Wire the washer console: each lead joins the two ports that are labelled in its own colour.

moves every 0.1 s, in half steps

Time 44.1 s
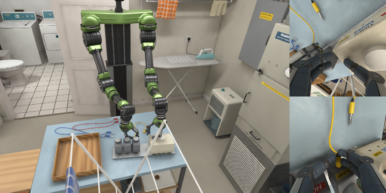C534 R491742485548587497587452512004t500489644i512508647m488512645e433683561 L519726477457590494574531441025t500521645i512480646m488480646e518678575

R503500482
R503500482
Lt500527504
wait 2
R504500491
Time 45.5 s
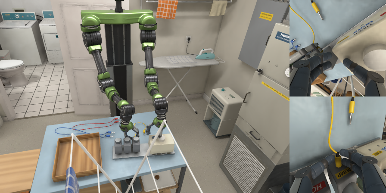C534 R491742485549587496587452512016t500483645i512515646m488517646e433683562 L519726476457590494574531441023t500520644i512480646m488480646e518678575

Rt500494501i500507501m500505501
Rt500498500i500502500
Rt500501500i500499500m500499500
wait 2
L498534510
L498526510
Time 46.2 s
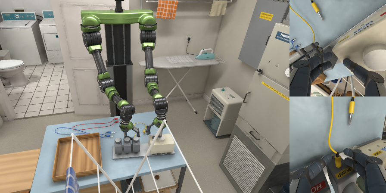C534 R491742485549587496587452512026t500478646i512521647m488521647e433683562 L519726477457590494574532441024t500520644i512480646m488480646e518678575

R500498500 L498510510
R495490503 L498494510508498501500
R489478514 L496478520506494499500
R483468525 L494466531505488493500t500523503
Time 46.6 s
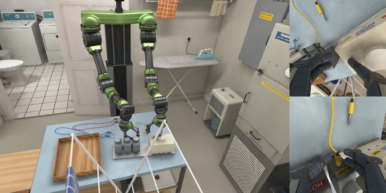C534 R490741486548587496587452512026t500478646i512521647m488521647e432684563 L518724478457590496575533443039t500536648i512480646m488480646e518678575

R472458541498500500500 L483466556505476487500t500515501
R457450555496500499500 L474472581506466479500t500500501
R434444559492498499500 L466494601508454471500t500482498
R412442555488498498500 L461522611511448465500t500478497
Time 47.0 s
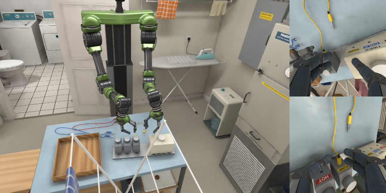C534 R483733493549587494587452514026t500478646i512521647m488521647e427690571 L515721490470595492588525460039t500536649i512480646m488480646e513685584

R394444545486496499500 L461554607515444464500t500482496
R383444535484496499500 L465576597517442465500
R378442530482496499500 L472586584519446467500t500496499
R375442527480496498500 L478582573518452471500
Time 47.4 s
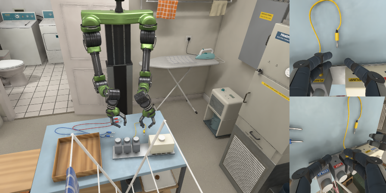C534 R464723499550586487586453520026t500478646i512521647m488521647e417697581 L510732505491599494599509491026t500523645i512480646m488480646e506692594

R373440527480496498500 L483564556516464479500
R375440527480496498500 L488546541511474484500
R383444527482496499500 L494526523508486491500
R398452523484496499500 L498512512
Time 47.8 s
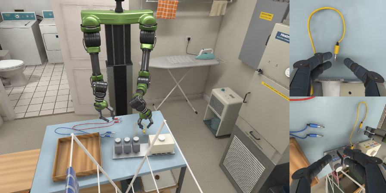C534 R444714503552583479585454527026t500478646i512521647m488521647e409700591 L509740512500600500600500505025t500522646i512480646m488480646e503692596

R421462518488498500500
R446474514492498500500
R470486509
R487494506
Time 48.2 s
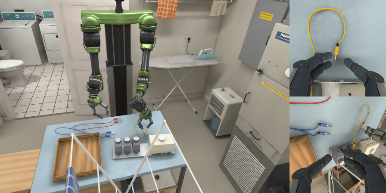C534 R435710504552582475584456530026t500478646i512521647m488521647e406701595 L508740512500600500600500506025t500522646i512480646m488480646e503692596

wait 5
R502500502 L500500502
hold
hold
L499508504
L499516506500502500500
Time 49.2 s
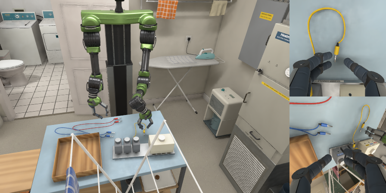C534 R435710504552582475584456530026t500478646i512521647m488521647e405701596 L508741512500600500600500506025t500522646i512480646m488480646e503692596

L496532509500506500500
L494542509498510500500
L492550509498510500500
L492550509498510500500
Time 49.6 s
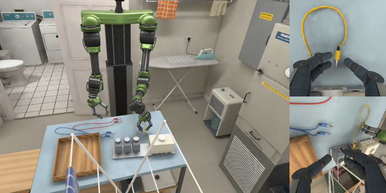C534 R435710505552582475584456530026t500478646i512521647m488521647e405701596 L507748513500600500600500501025t500522646i512480646m488480646e503693598

L497544507
L499534506
L501522504
L500512502
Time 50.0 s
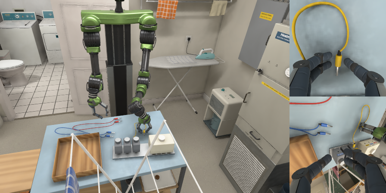C534 R435710505552582475584456530026t500478646i512521647m488521647e405701596 L507753513500600500600500499025t500522645i512479646m488480646e503694599

hold
hold
Lm500499500
Lt500495500i500504500m500504500
hold
